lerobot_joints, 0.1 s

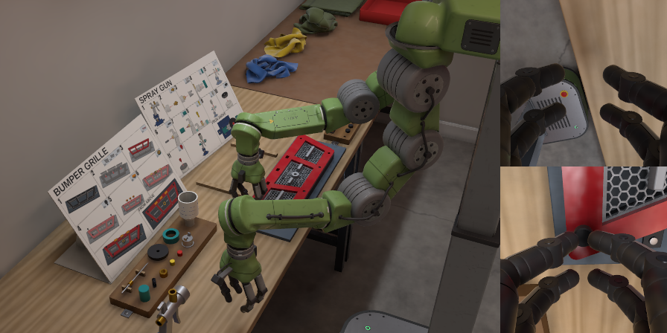R joints -35 22 27 37 147 104 2, 508 97 73, 0 0 -100, -100 0 0, 7, tips 18 -11 146, 18 12 147, -18 11 147, -18 -12 147. L joints 47 -10 39 77 131 133 -112, 346 481 117, 0 0 -100, 96 -27 0, 29, tips 18 23 146, 18 -23 146, -18 -23 146, -18 23 146. Torso joints 833. Base. Camera -100 1379 1209, 35 -74 -58, -91 -42 0
{"right_j1.pos": -34.6, "right_j2.pos": 22.5, "right_j3.pos": 26.6, "right_j4.pos": 37.4, "right_j5.pos": 147.1, "right_j6.pos": 104.3, "right_j7.pos": 1.8, "right_grip.pos": 5, "right_thumb_x.pos": 18.3, "right_thumb_y.pos": -11.1, "right_thumb_z.pos": 146.5, "right_index_x.pos": 18.4, "right_index_y.pos": 11.6, "right_index_z.pos": 146.9, "right_middle_x.pos": -18.4, "right_middle_y.pos": 10.8, "right_middle_z.pos": 146.6, "right_ring_x.pos": -18.4, "right_ring_y.pos": -11.9, "right_ring_z.pos": 146.8, "left_j1.pos": 46.9, "left_j2.pos": -10.0, "left_j3.pos": 38.5, "left_j4.pos": 76.9, "left_j5.pos": 130.8, "left_j6.pos": 133.3, "left_j7.pos": -111.6, "left_grip.pos": 23, "left_thumb_x.pos": 18.4, "left_thumb_y.pos": 22.5, "left_thumb_z.pos": 146.3, "left_index_x.pos": 18.4, "left_index_y.pos": -22.9, "left_index_z.pos": 146.4, "left_middle_x.pos": -18.4, "left_middle_y.pos": -23.0, "left_middle_z.pos": 146.3, "left_ring_x.pos": -18.4, "left_ring_y.pos": 22.8, "left_ring_z.pos": 146.4, "t1.pos": 832.9, "forward.pos": 0.0, "left.pos": 0.0, "turn_left.pos": 0.0}

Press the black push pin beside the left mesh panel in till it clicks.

{"right_j1.pos": -34.6, "right_j2.pos": 22.8, "right_j3.pos": 25.9, "right_j4.pos": 37.2, "right_j5.pos": 147.5, "right_j6.pos": 103.5, "right_j7.pos": 2.3, "right_grip.pos": 0, "right_thumb_x.pos": 18.3, "right_thumb_y.pos": -6.1, "right_thumb_z.pos": 146.5, "right_index_x.pos": 18.4, "right_index_y.pos": 5.6, "right_index_z.pos": 146.9, "right_middle_x.pos": -18.4, "right_middle_y.pos": 5.8, "right_middle_z.pos": 146.6, "right_ring_x.pos": -18.4, "right_ring_y.pos": -5.9, "right_ring_z.pos": 146.8, "left_j1.pos": 46.9, "left_j2.pos": -10.0, "left_j3.pos": 38.5, "left_j4.pos": 76.9, "left_j5.pos": 130.8, "left_j6.pos": 133.3, "left_j7.pos": -111.6, "left_grip.pos": 23, "left_thumb_x.pos": 18.4, "left_thumb_y.pos": 22.6, "left_thumb_z.pos": 146.3, "left_index_x.pos": 18.4, "left_index_y.pos": -23.8, "left_index_z.pos": 146.4, "left_middle_x.pos": -18.4, "left_middle_y.pos": -23.7, "left_middle_z.pos": 146.7, "left_ring_x.pos": -18.4, "left_ring_y.pos": 23.5, "left_ring_z.pos": 146.9, "t1.pos": 832.9, "forward.pos": 0.0, "left.pos": 0.0, "turn_left.pos": 0.0}
